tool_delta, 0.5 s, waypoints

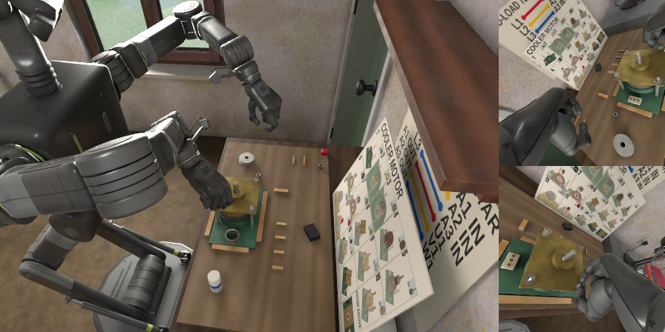R -108 641 506, -6 99 -11, 85 0 -52, 2, tips 17 34 106, 19 58 109, 7 45 63, -10 43 56, -22 42 51. L 20 580 742, 0 100 0, -73 0 69, 9, tips 17 -30 106, 18 -64 108, 6 -43 74, -10 -40 66, -22 -39 60. Base. Camera 744, -2 70 71, 100 3 0

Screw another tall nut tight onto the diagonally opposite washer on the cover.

R500500501500500500504t500497500i500503500m500500501r500499500l501500501 L500500500500500500501t500500500i500499501m500500499r500500500l501500500 B500500500
